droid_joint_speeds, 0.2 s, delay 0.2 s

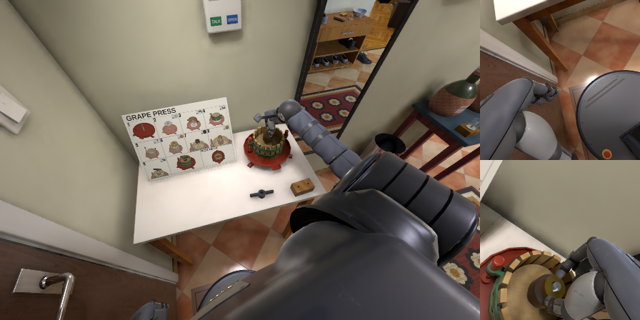R joints 0 45 8 94 28 -64 26, 492 -548 147, 4 -2 -100, 89 -44 4, 18, tips 15 22 124, 15 65 126, 7 45 62, -10 43 56, -22 41 51. L joints -35 12 -14 132 8 -85 15, 180 129 60, -48 -8 -87, -87 13 47, 96, tips 15 12 123, 21 -106 124, 4 -106 125, -13 -107 122, -28 -104 102. Torso joints 795. Base. Head -39 53. Camera 89 -76 743, 48 -36 -80, -63 -78 -2

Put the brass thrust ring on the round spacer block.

[0.01, -0.01, -0.01, -0.01, -0.01, 0.01, 0.00, 0.97, 0.000, 0.000, 0.000, 0.000, 0.000, 0.000, 0.000, 0.000, 0.000, 0.000, 0.000, 0.000, 0.000, 0.000, 0.000, 0.00, 0.00, 0.00, 0.00, 0.00, 0.00, 0.00, 0.00, 0.000, 0.000, 0.000, 0.000, 0.000, 0.000, 0.000, 0.000, 0.000, 0.000, 0.000, 0.000, 0.000, 0.000, 0.000, 0.000, 0.000, 0.000, 0.00, 0.00, 0.00]
